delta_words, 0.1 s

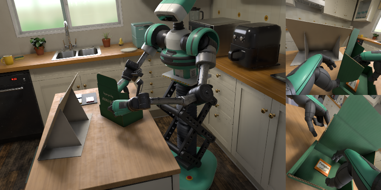R -165 575 1262, 0 100 -2, -80 -1 -61, 61, tips 14 9 124, 24 84 125, 6 85 125, -10 39 64, -22 39 58. L -163 544 1123, -17 66 73, 98 17 8, 36, tips 15 -20 124, 23 -71 125, 7 -71 125, -10 -40 64, -22 -40 59. Base. Camera 1516, -3 39 92, 100 8 0

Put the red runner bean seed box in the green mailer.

R right 10 up 22 away 43 cw 2 close 1t500501500i500501500m500499500r500501501l500500501 L left 2 down 8 near 5 tipnear 6 cw 6 tipleft 2 close 2t500498500i500500500m500500500r500500502l501501501 B500500500
